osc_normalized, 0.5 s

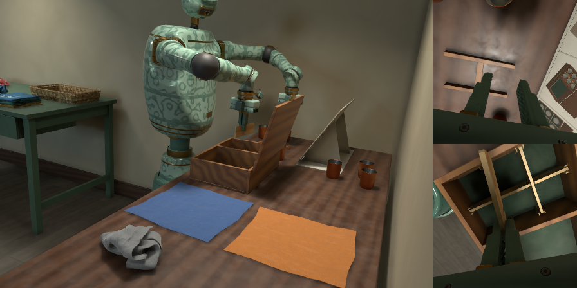R 364 -137 164, 0 0 -100, 97 -23 0, 4. L 465 258 152, 2 -2 -100, 100 -6 2, 35. Base. Camera 846 -1551 516, -37 89 -28, 91 40 7

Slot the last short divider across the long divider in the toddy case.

[-0.042, -0.020, -0.115, 0.002, 0.001, 0.267, 1.00, -0.002, 0.557, -0.108, 0.020, 0.024, 0.017, 0.55, 0.000, 0.000, 0.000]
